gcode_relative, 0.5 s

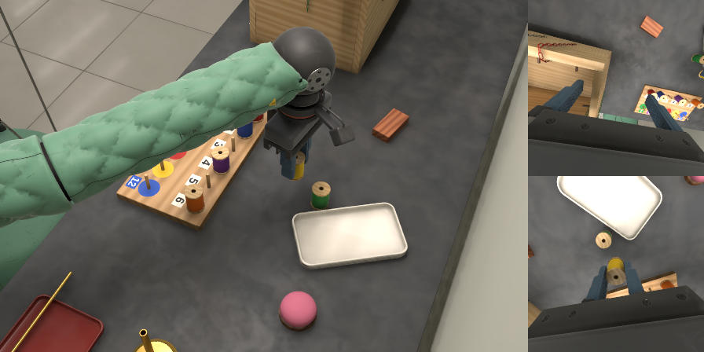R 912 -36 90, -1 0 -100, -16 -99 0, 29. L 860 273 249, 0 0 -100, 0 -100 0, 110. Camera 1139 -623 833, -27 57 -78, 90 43 0

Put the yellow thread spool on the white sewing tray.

T1 G91 G1 X74.4 Y-50.5 Z-13.3 A0.0 B0.0 C-12.8 S20.2
T2 G91 G1 X-0.3 Y0.0 Z0.3
